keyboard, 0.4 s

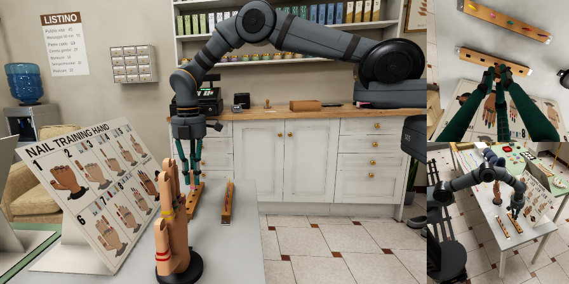R -77 291 703, 0 100 -1, 80 0 -60, 17. Base. Camera 1127, -1 24 97, 100 4 0

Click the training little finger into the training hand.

> a1 r56 s57 x8
